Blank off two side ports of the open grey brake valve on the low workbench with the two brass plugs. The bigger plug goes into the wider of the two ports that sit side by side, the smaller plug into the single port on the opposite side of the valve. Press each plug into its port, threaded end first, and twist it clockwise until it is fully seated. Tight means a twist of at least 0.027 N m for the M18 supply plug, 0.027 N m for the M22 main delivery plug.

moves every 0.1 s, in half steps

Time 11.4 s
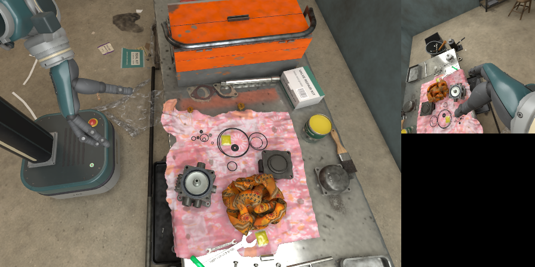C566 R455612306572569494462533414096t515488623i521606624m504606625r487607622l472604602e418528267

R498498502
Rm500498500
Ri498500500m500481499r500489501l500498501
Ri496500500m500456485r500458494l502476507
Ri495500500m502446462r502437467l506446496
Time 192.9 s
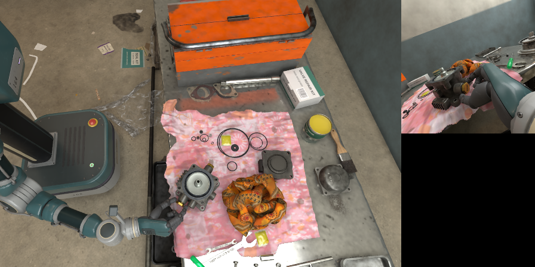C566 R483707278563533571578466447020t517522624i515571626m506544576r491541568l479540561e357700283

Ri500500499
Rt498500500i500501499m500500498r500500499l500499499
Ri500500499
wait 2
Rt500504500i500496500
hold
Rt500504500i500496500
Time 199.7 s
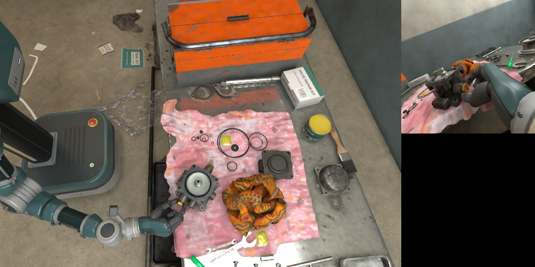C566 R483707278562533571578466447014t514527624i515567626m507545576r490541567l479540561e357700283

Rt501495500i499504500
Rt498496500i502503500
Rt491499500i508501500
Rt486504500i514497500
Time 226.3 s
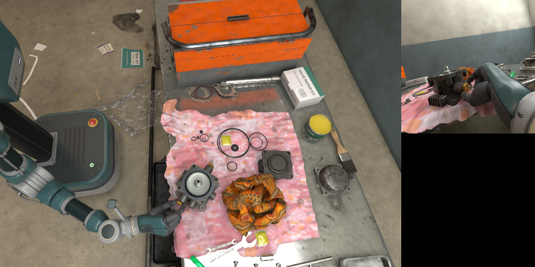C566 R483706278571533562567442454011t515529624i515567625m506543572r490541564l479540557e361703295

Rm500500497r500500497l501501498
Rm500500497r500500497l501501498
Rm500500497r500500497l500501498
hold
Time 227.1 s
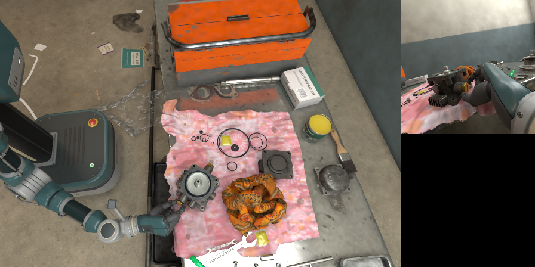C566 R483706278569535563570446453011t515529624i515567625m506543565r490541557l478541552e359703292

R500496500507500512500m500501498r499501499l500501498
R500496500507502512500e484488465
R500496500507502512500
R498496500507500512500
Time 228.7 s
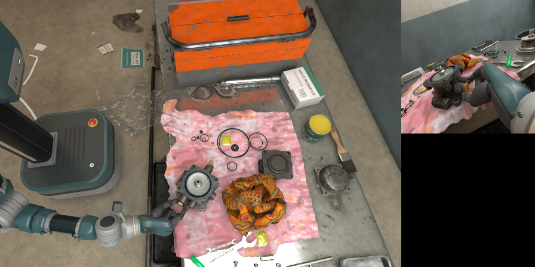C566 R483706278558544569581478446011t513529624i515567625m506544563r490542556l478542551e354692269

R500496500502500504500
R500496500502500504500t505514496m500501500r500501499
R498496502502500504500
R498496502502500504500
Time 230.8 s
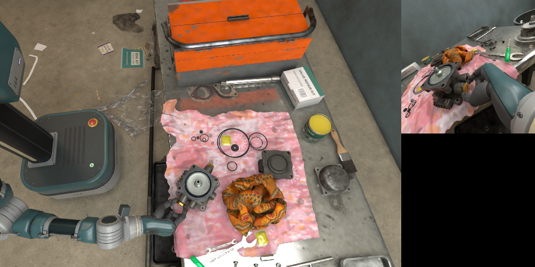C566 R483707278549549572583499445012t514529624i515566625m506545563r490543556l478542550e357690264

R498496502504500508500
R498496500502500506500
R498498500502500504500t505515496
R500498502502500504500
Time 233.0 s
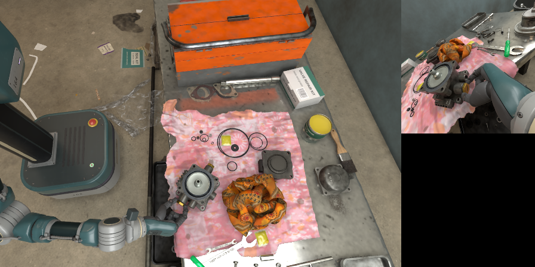C566 R483707278542550576582515445013t513528624i516566625m506545563r490543556l478542550e360688262

R498498500500500500500
hold
Rt506512497i500490497
Rt502505499i500496499
Rt500499500i500501500
Rt500499500
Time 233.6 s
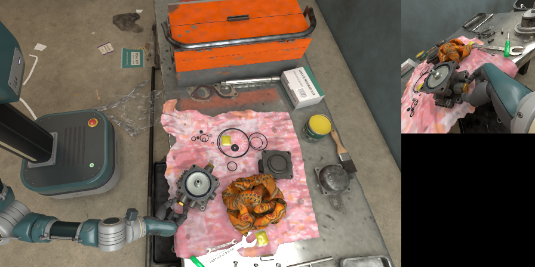C566 R483706278542550576582515445014t513527625i516567625m506545563r490543556l478542550e360688262

Rt500498500i500502500
Rt500498500i500503500
Rt501494499i500506500m500500501r500500501l500500501
Rt501489500i500513501m500499505r500498504l500498504
Rt501486500i499515500m500498507r500499503l501498506
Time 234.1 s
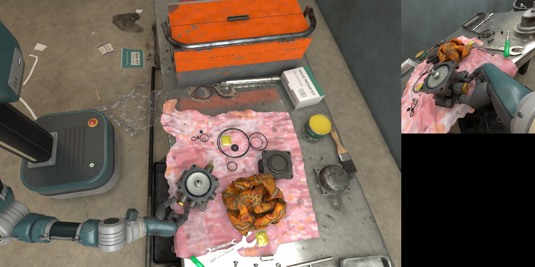C566 R483707278542550576582515445021t514522624i516572625m506545563r490543556l478542551e360688261

Rt501490500i500509500m500498508r500498506l500499503
Rt501495500i500502500m500500506r500500504l501498503
Ri500499500r500500504l501499503
Rr500500502l501499503
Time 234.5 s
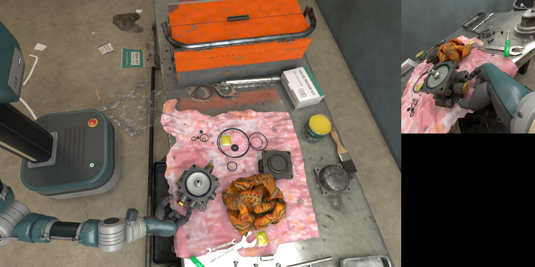C566 R483707278542550576582516445038t515511624i515583625m506544573r490541563l479539557e360688261

Rm500500501r500500502
R498498500l500500501
R491490486r500500501
R481478471r500499501
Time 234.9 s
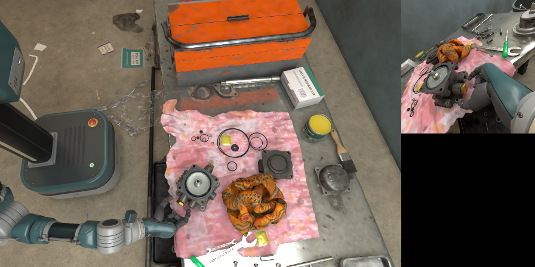C566 R482705275542550576582516445038t515510625i515583625m506544574r490541565l478539559e360687261

R474458459
R470440453
R474424457
R478418467
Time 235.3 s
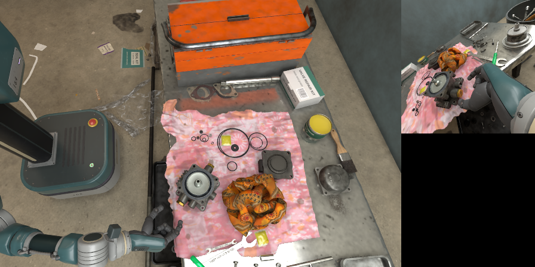C566 R477692266542550576582515445038t515510625i515583625m506544574r490540566l478539559e355682255

R483424477
R487436485
R494452490
R496466494
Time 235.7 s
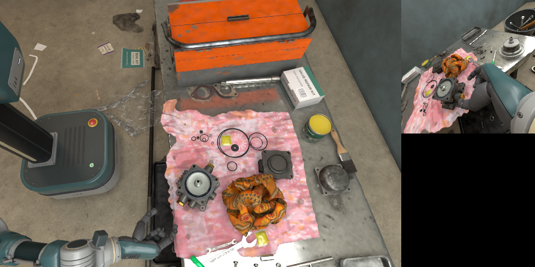C566 R475680263542550576582516445038t515510625i515583625m506544574r490540566l478539559e355677250

R498482498
R498494502
hold
hold
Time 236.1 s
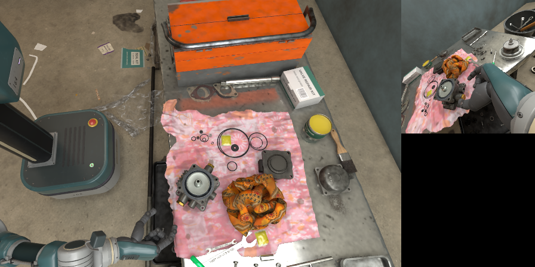C566 R474679263541550576582516445038t515510625i515583625m506544574r490540566l478539559e355676250

hold
hold
hold
hold
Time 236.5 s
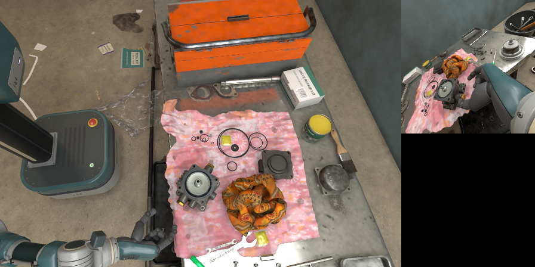C566 R474679263541550576582516445038t515510625i515583625m506544574r490540566l478539559e355676250

hold
hold
hold
hold
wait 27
done
